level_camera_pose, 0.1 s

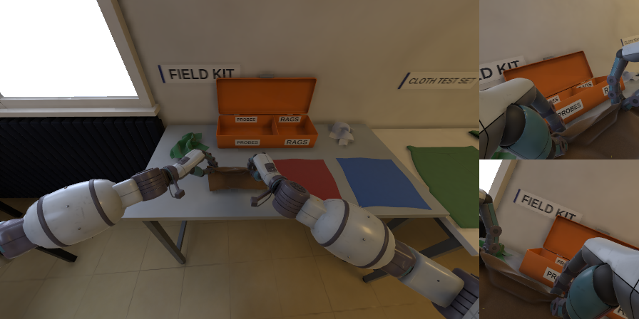R 54 536 474, -27 81 53, -10 -57 82, 0, tips 22 51 152, 30 69 154, 6 66 153. L -115 535 480, 48 80 36, -31 54 -78, 0, tips 22 -53 152, 31 -71 155, 6 -67 153. Base. Head 0 45. Camera 1447, 0 71 71, 100 0 0
R513634368473581553490443582000t500500500i500500500m500500500 L471634370548580536469554422000t500500500i500500500m500500500 B500500500 E500500

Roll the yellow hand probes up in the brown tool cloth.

R513635368473581553490443582000t501509497i499492497m500498499 L471635370t501491497i499511496m500501500
